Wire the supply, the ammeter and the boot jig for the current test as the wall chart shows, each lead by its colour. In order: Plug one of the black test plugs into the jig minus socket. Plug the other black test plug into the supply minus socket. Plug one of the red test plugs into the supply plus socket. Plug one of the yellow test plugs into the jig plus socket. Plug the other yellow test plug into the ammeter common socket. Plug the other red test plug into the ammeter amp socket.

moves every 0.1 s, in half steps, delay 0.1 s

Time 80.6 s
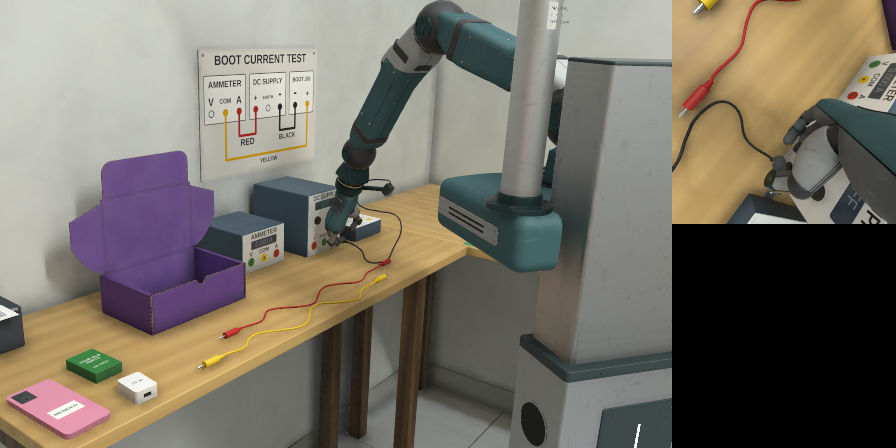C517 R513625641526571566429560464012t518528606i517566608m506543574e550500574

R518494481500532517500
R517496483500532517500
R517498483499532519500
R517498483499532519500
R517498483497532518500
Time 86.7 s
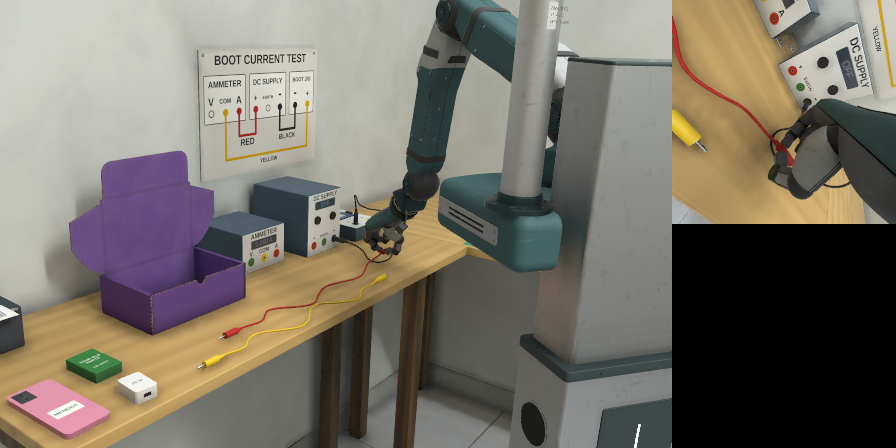C517 R534631626521594527420500560001t518535606i518557608m506543568e559495577

R500488500502494494500
R496482499502488490500
R493478500500482486500
R484476501500478483500
R479478502501472481500
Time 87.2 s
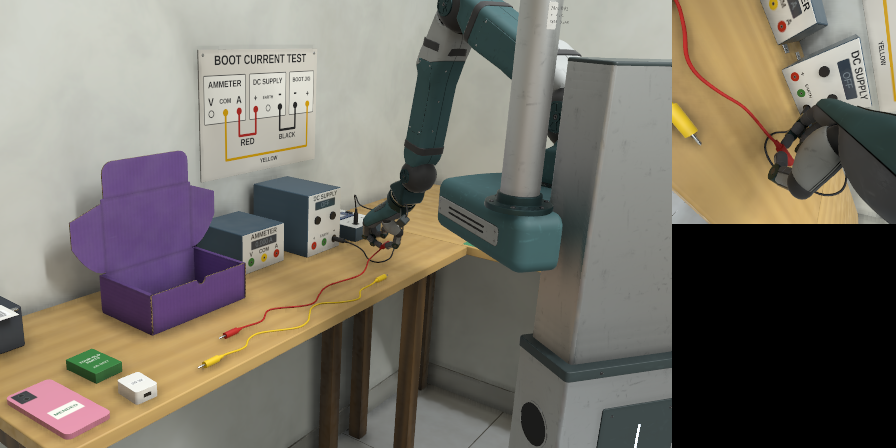C517 R533627626525592530414507551001t518535606i518557608m506543568e559492576

R476482500502470480500
R474486502502470480500
R474492502499470480500
R473494501499468480500
R473496501501468481500
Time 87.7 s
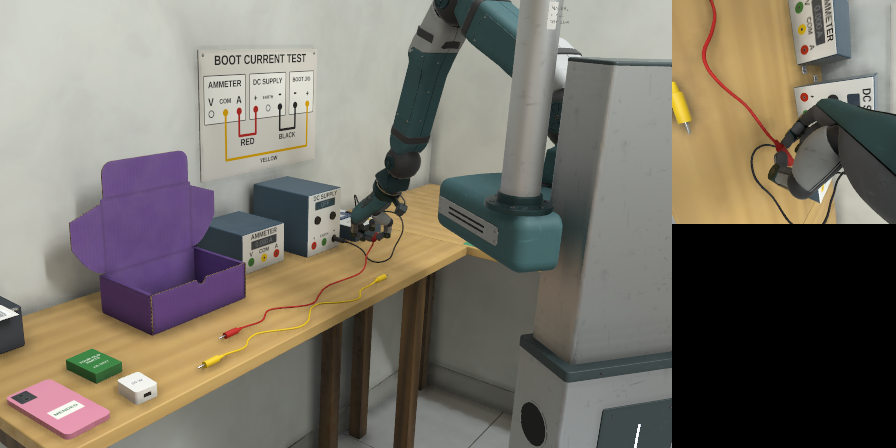C517 R526623627533585540406525524001t518535606i518557608m506543568e556489572

R473498503503468482500
R474502502501468481500
R474502502501468481500
R474502502501468484500
R474502502501468484500
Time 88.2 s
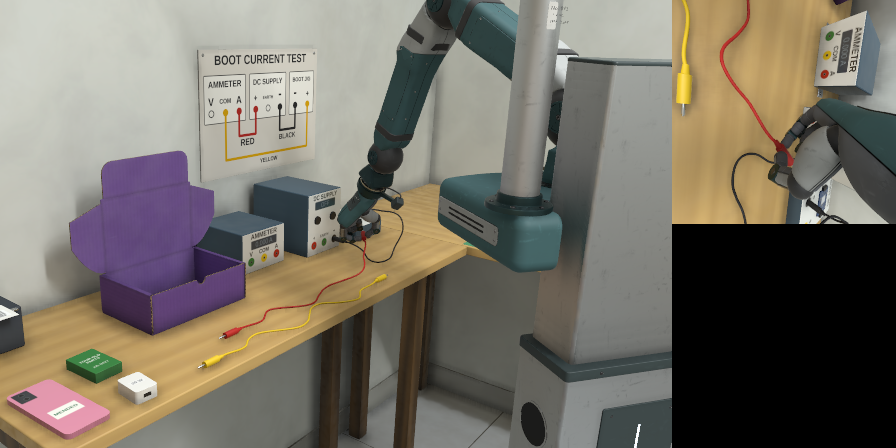C517 R520623628533579551409541497001t518535606i518557608m506543568e553491571

R474504502500468483500
R476506503500468483500
R476508503500466483500
R474508502501466484500
R474510502500466486500
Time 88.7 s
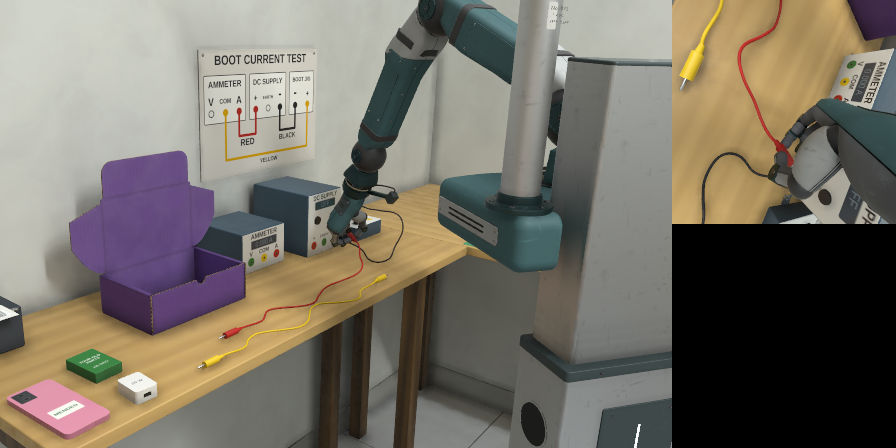C517 R514624629529574560420553473001t518535606i518557608m506543568e550494570

R475510504500468486500
R474512506500466486500
R475514504499466484500t500503499i500497499
R474516506498468486500m500501499
R474518506499470487500
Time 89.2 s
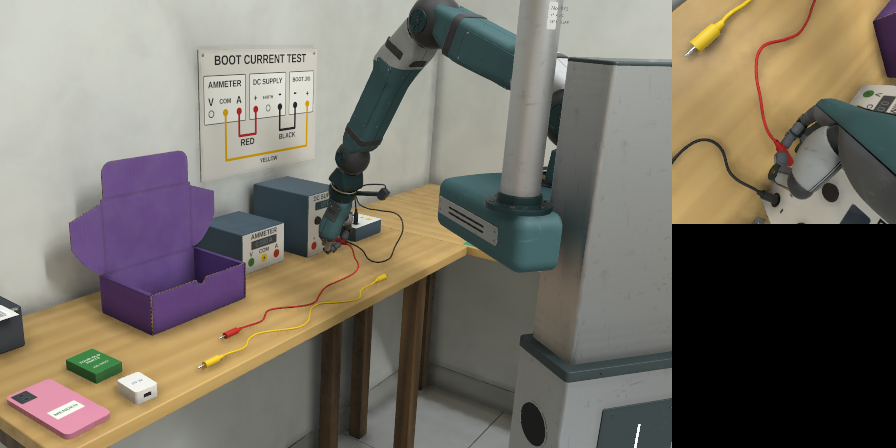C517 R507627630520571567439563451001t518535606i518557608m506543568e546499570

R475518507500472490500
R480518508500478493500
R483518507499486494500t500502499
R484518509
hold
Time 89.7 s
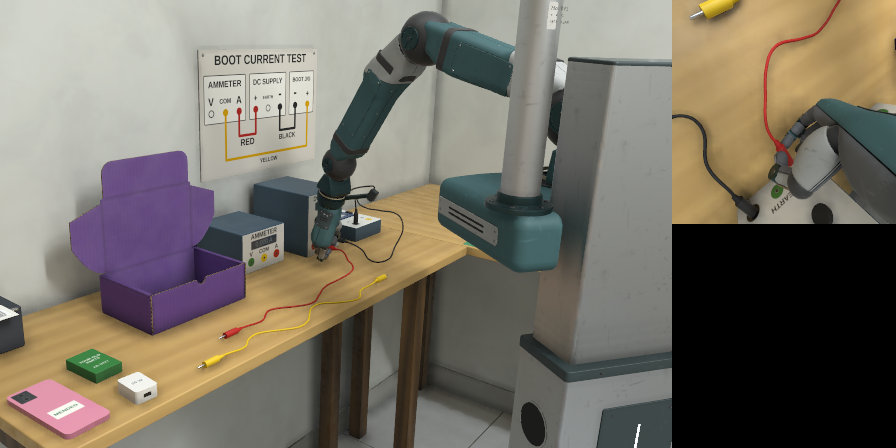C517 R501632633512571570455567441001t518535606i518557608m506544567e542507571

R497504500m500499501
hold
R500500500
R499500502502500501500
R496500502503496502500
R493500503506492502500
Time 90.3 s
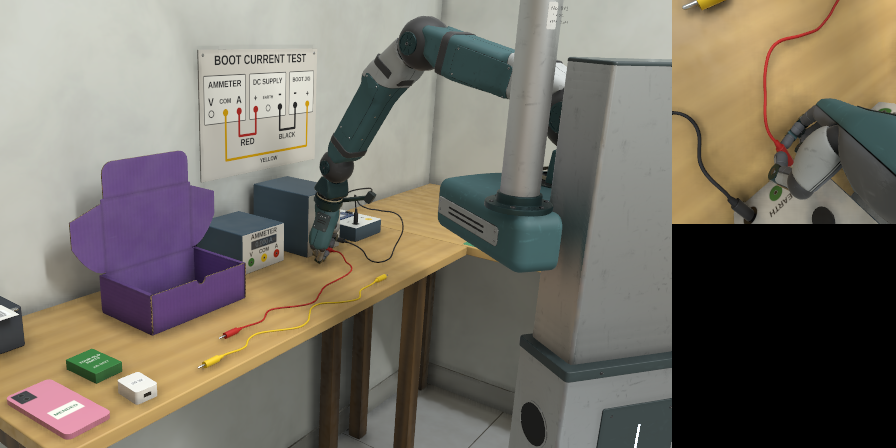C517 R500633633511570570455567441001t518535606i518557608m506543568e542509572

R493500503
R495500504
R495498504
R495500504500500500500
R495500504
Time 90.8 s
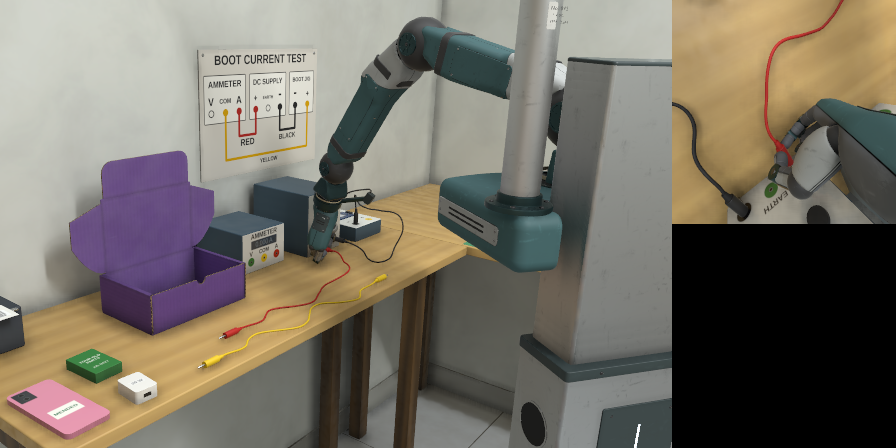C517 R498633634508569572456568441001t518535606i518557608m506543568e541510572

R495500504
hold
hold
hold
Rt500504498i501495498
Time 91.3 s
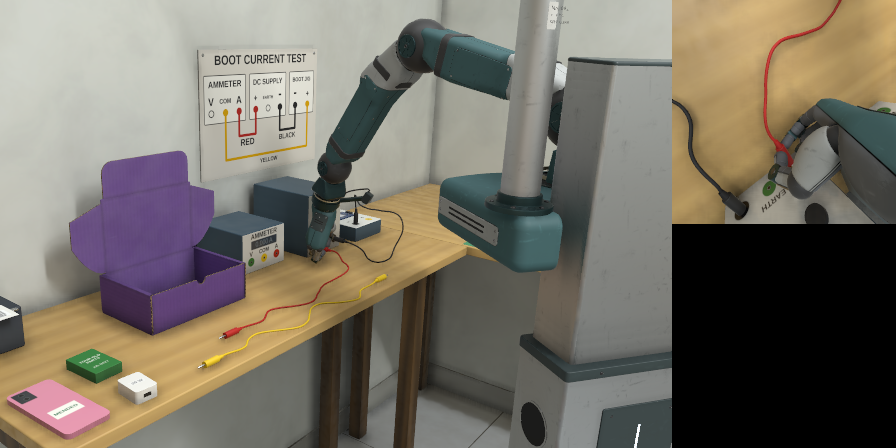C517 R497633635508569572456568441001t518535606i518557608m506543568e541510572

R499500502t501509496i502492495
Rt501511495i502490494m500501498
R499500502t501512494i502489493m500500497
Rt501514493i502487492m500500497
R498498503t501516491i503485491m500501497
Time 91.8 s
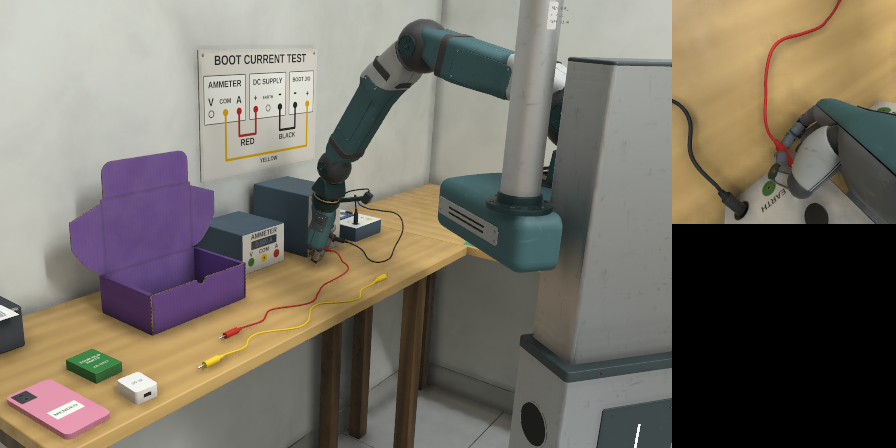C517 R497633635508569572456568441000t518535606i519557608m506544565e541510572

R494498505t502518489i503483489
R489500509t501515491i502485490
R484500513t502517489i503483488
R483500515t502519488i503482487
R483496515t502521486i505480485
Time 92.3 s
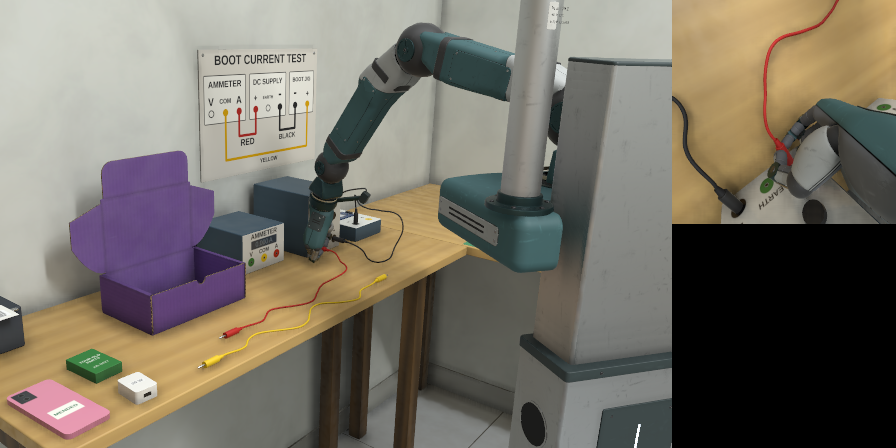C517 R496634636509569572456567440000t519536606i518557608m506545563e541512572

R481494516t501520488
R481492516t500520487i504480486
hold
R486494512
R489494509
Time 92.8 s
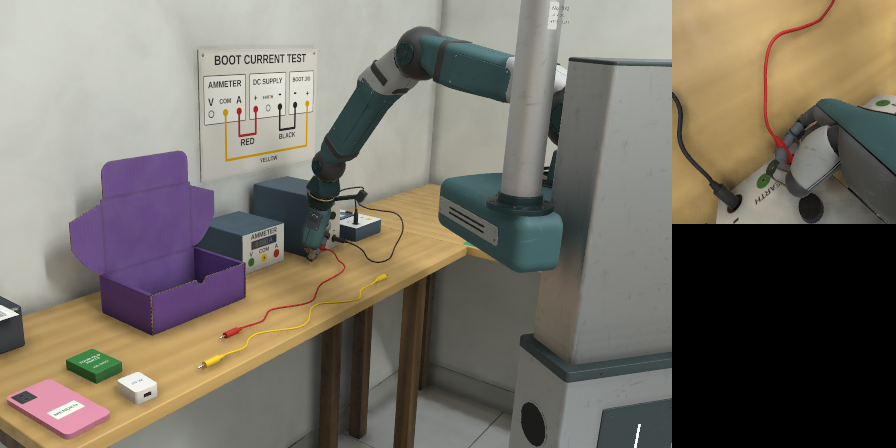C517 R494633637509569572457567440000t521537605i519557608m506545563e541514572

hold
hold
R494496505
R497498500
R501500498
R502500497
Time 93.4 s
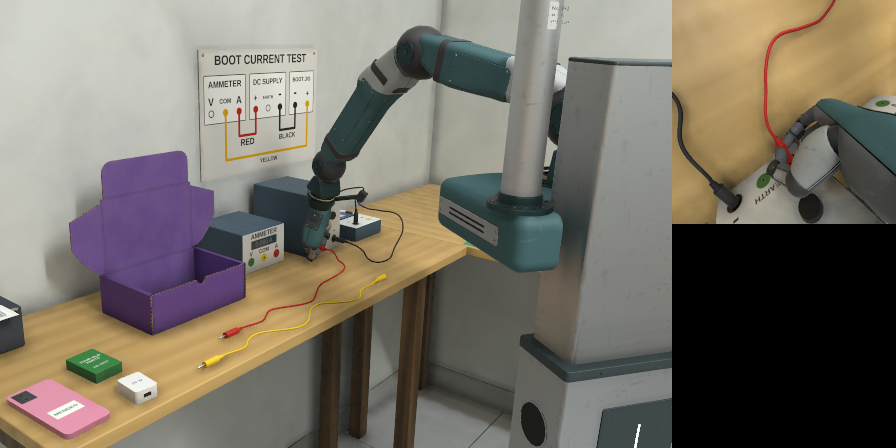C517 R495633637508569572456568441000t521537605i519557608m506545563e541513572

R502498497
R502498497
hold
R502500497
hold
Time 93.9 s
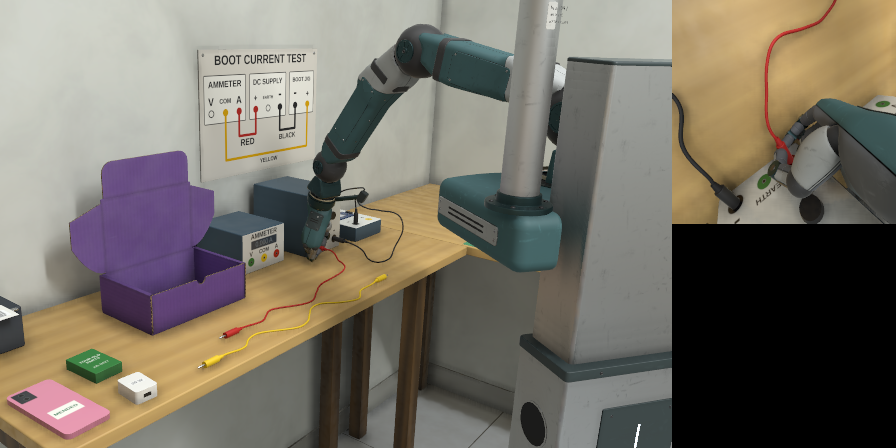C517 R495633637508569572456568441000t520537606i518557608m506545563e541513572

hold
Rt500511494i502489493
Rt501500500i500499500
Rt500498500i500502500
Rt501496500i500504500
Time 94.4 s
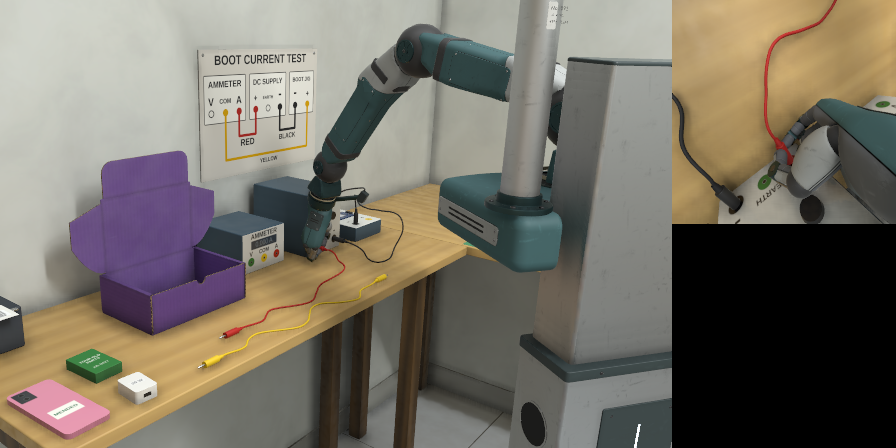C517 R495633636508569572456568441002t519535606i518558609m506545563e541512572

Rt499492500i499509499m500499503
Rt498491500m500499506
Rt498496500i499504499
Ri500503500m500500506
R500494497m500500505
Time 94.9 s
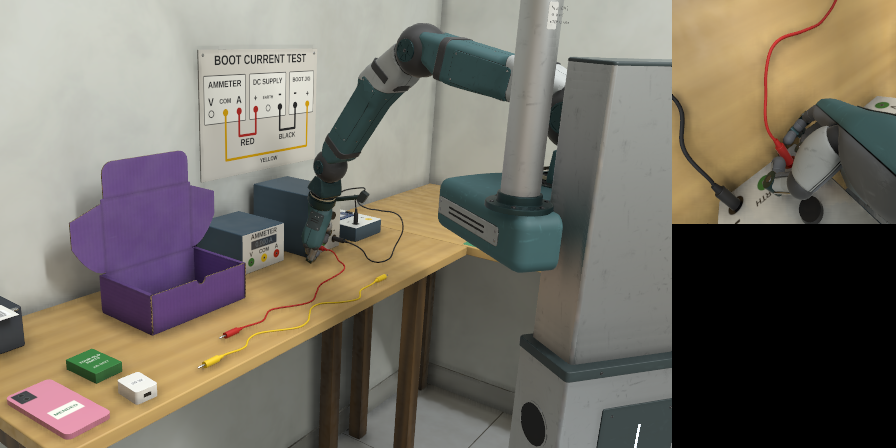C517 R495633636508569572456568441012t518527606i518565607m506544569e541512572

R496482488500498500500m500500504
R498472479500502503500m500500503
R502468472498512506500i500499500
R511470471499524509500
R519476469496530512500
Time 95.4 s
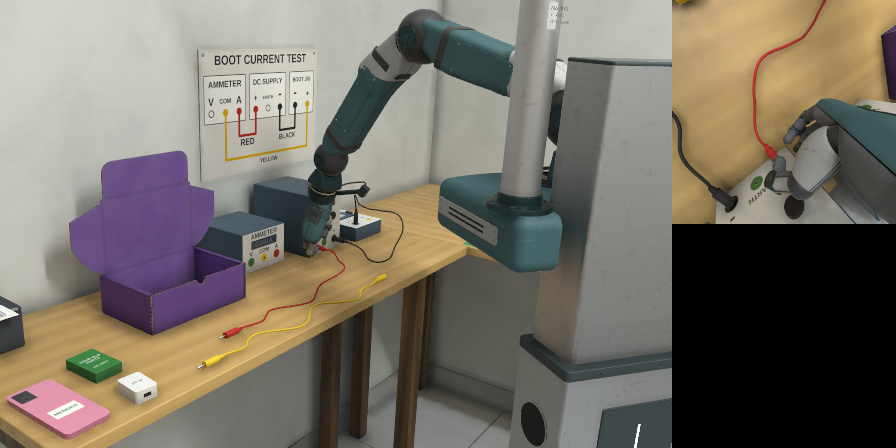C517 R495627631510569571451566443012t518528606i518566608m506544574e541506570

R523484470498534513500
R523488470497534515500
R524490473497534515500
R524492476495534514500
R523494477495534514500
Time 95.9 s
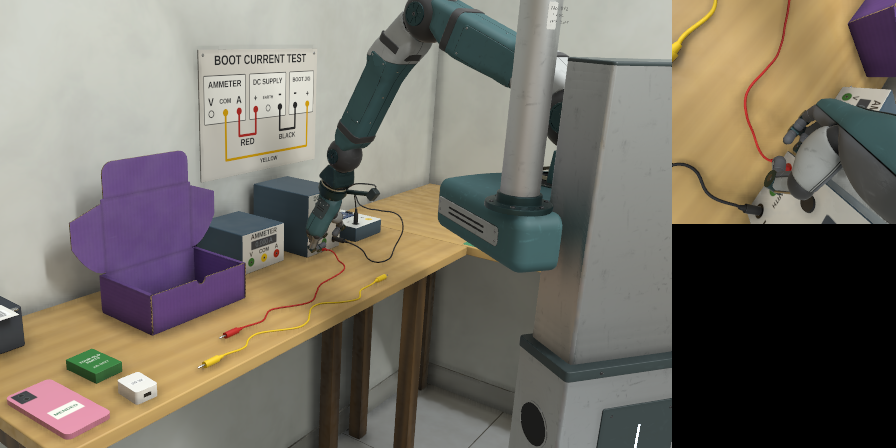C517 R501624624522573565428557460012t518528606i518566608m506544574e543496566

R523496477494534515500
R525496478496534517500
R524496480496534517500
R524496480494532515500
R524498480494532515500
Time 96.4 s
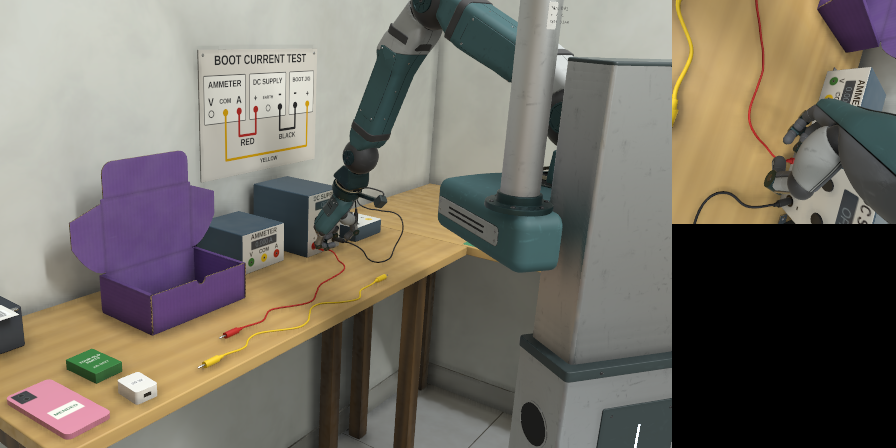C517 R508623617530580552411543485012t518528606i518566608m506544574e546490565

R524498480496532517500
R524500480495534518500
R524500480493532517500
R524500480493532517500
R525500481495532518500
